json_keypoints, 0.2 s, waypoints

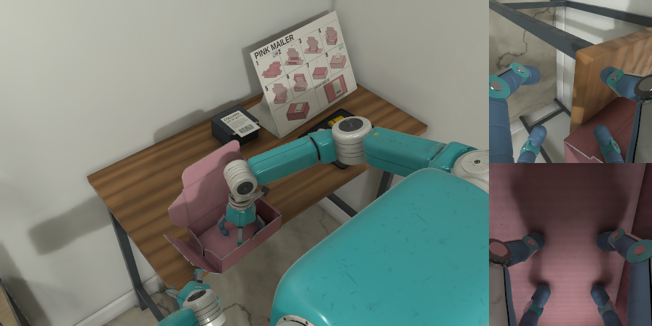R 463 -21 815, 0 0 -100, -74 68 1, 66, tips 0 -40 123, 40 0 123, 0 39 123, -39 0 123. L 396 191 822, 63 -22 -75, 63 71 32, 76, tips 0 45 123, 45 0 123, 0 -45 123, -44 0 123. Base. Camera -144 467 1841, 55 -46 -70, -64 -77 -1
{"right": {"points": [463.8, -21.6, 935.3, 495.2, -50.2, 815.1, 431.5, 8.1, 815.6], "thumb": [0.0, -40.4, 123.5], "index": [40.4, 0.0, 123.3], "middle": [0.0, 39.3, 123.5], "ring": [-38.9, 0.0, 123.3]}, "left": {"points": [320.4, 217.9, 911.6, 426.0, 225.2, 837.3, 365.2, 157.0, 806.6], "thumb": [0.0, 44.7, 122.8], "index": [45.0, 0.0, 123.0], "middle": [0.0, -45.1, 123.2], "ring": [-43.8, 0.0, 123.3]}, "base": [0.0, 0.0, 0.000]}

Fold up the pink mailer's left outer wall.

{"right": {"points": [462.1, -22.2, 917.6, 494.3, -51.6, 797.4, 429.2, 8.1, 797.8], "thumb": [0.0, -39.5, 123.1], "index": [38.1, 0.0, 124.8], "middle": [0.0, 41.3, 124.5], "ring": [-41.9, 0.0, 124.4]}, "left": {"points": [321.8, 195.0, 931.3, 427.3, 209.6, 857.7, 368.7, 140.1, 823.9], "thumb": [0.0, 44.8, 122.7], "index": [44.9, 0.0, 123.0], "middle": [0.0, -44.7, 123.2], "ring": [-45.0, 0.0, 123.2]}, "base": [0.0, -0.1, 0.001]}
